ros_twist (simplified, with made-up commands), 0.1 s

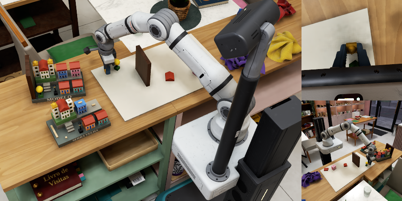R 673 241 22, 0 -1 -100, 99 -16 0, 22. Base. Camera -591 812 1437, 54 -36 -76, -50 -86 5

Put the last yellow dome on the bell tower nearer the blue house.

twist: {linear: {x: -0.007, y: 0.013, z: 0.049}, angular: {x: 0.00, y: 0.00, z: 0.00}}
gripper: {position: 0.000}
cmd_vel: {linear: {x: 0.000, y: 0.000}, angular: {z: 0.00}}
